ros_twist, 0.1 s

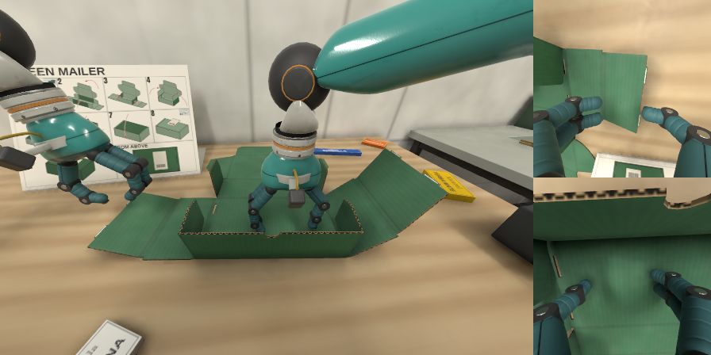R 430 -36 18, 0 1 -100, -2 100 1, 83, tips 0 -51 145, 12 46 146, -12 52 146. L 441 259 66, -1 -22 -97, -2 97 -22, 48, tips 0 33 130, 12 -32 131, -12 -32 131. Base. Head 0 33. Camera 195 0 270, 84 0 -54, 0 -100 0

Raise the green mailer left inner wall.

right_twist: {linear: {x: 0.000, y: 0.000, z: 0.000}, angular: {x: 0.00, y: 0.00, z: 0.00}}
right_gripper: {position: 0.079}
right_thumb: {thumb_x: 0.000, thumb_y: 0.000, thumb_z: 0.000}
right_index: {index_x: 0.000, index_y: 0.000, index_z: 0.000}
right_middle: {middle_x: 0.000, middle_y: 0.000, middle_z: 0.000}
left_twist: {linear: {x: -0.001, y: 0.040, z: -0.098}, angular: {x: 0.00, y: 0.00, z: 0.00}}
left_gripper: {position: 0.048}
left_thumb: {thumb_x: 0.000, thumb_y: 0.000, thumb_z: 0.000}
left_index: {index_x: 0.000, index_y: 0.000, index_z: 0.000}
left_middle: {middle_x: 0.000, middle_y: 0.000, middle_z: 0.000}
cmd_vel: {linear: {x: 0.000, y: 0.000}, angular: {z: 0.00}}
head: {pan: 0.00, tilt: 0.00}
